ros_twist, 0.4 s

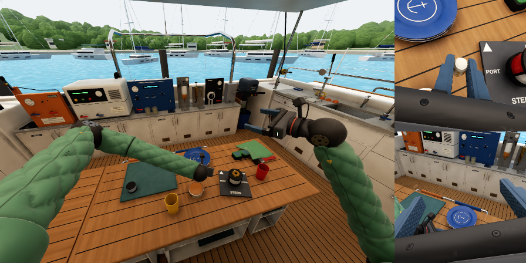R 630 -240 568, 76 63 -16, 65 -72 25, 110. L 738 -62 152, 70 -23 -67, -31 -95 1, 18. Camera 153 -3 810, 84 0 -54, 0 -100 0

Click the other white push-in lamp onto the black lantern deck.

right_twist: {linear: {x: 0.000, y: 0.000, z: 0.000}, angular: {x: 0.00, y: 0.00, z: 0.00}}
right_gripper: {position: 0.110}
left_twist: {linear: {x: 0.000, y: -0.270, z: 0.030}, angular: {x: -0.05, y: -0.11, z: -0.45}}
left_gripper: {position: 0.000}
